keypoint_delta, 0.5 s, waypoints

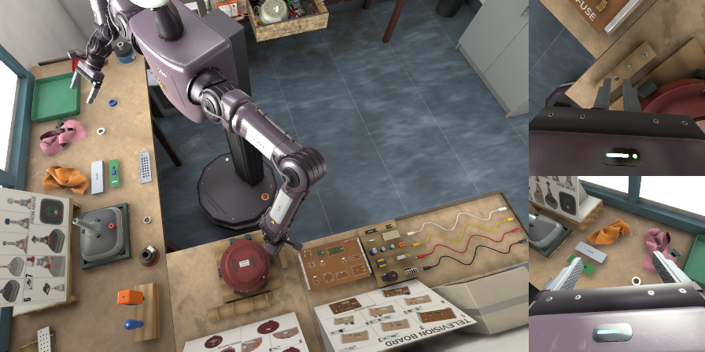R -793 951 831, -55 57 -61, -75 0 66, 110. L 23 1202 240, 12 99 -8, -55 0 -84, 18. Base. Camera 1255, -3 91 42, 100 3 0

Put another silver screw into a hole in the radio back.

R500500500500500500500500500 L500518501 B500500500
